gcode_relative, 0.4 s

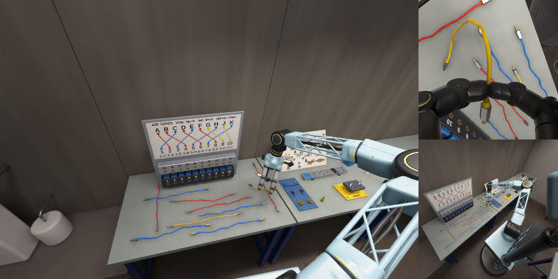R 631 -251 246, -7 11 -99, -85 51 12, 0, tips 0 -11 158, 30 95 176, 0 8 159, -30 94 176. Base. Head -9 36. Camera 26 189 1003, 80 -12 -58, -15 -99 0

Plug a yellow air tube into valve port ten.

G91 G1 X32.5 Y30.7 Z-52.7 A2.9 B2.5 C-25.5 S0.0
M100 (base) -0.1 0.0 0.0
